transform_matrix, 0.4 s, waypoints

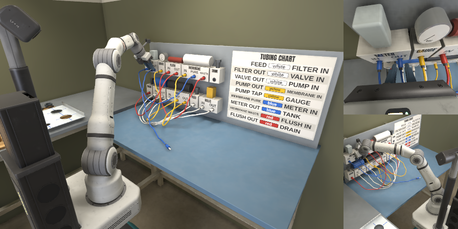R 665 328 272, 61 0 -80, -2 -100 -1, 22. Camera -255 -664 531, 68 61 -40, 66 -75 -2
matrix: 0.795 -0.018 0.606 0.665 -0.022 -1.000 -0.001 0.328 0.606 -0.013 -0.796 0.272; gripper: 0.022

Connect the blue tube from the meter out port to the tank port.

matrix: 0.710 -0.447 0.544 0.552 -0.360 -0.894 -0.266 0.244 0.605 -0.007 -0.796 0.257
